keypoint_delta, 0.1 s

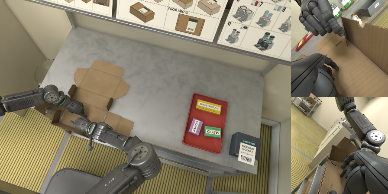R -309 1043 272, -30 94 16, -83 -34 45, 34, tips 13 7 93, 13 71 94, 5 37 62, -8 34 55, -18 33 50. L -339 1096 358, -1 100 0, -95 -1 32, 44, tips 12 -1 104, 13 -81 104, 6 -37 63, -8 -34 56, -18 -33 50. Base. Camera 1829, 2 92 39, 100 -2 0

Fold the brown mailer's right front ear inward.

R499501500500501499500501499t500500500i499500500m500500500r500500500l500500500 L499508500514500495485500505t500494500i499503501m500500500l500500500 B500500500
